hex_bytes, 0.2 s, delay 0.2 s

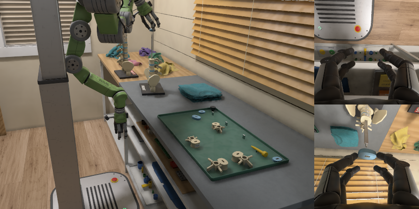R -17 177 1602, 48 84 26, -47 0 88, 43, tips 19 -27 147, 18 31 147, -18 25 146, -18 -25 146. L -208 788 1404, 0 100 0, -35 0 94, 59, tips 18 38 146, 18 -38 147, -18 -38 147, -18 38 147. Base. Camera 1320, 1 39 92, 100 -2 0

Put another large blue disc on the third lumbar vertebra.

8487F58567FE8027F5C86800800800800800800800800800800800800800800800800800800872800800800800800800800800800800800800800800800
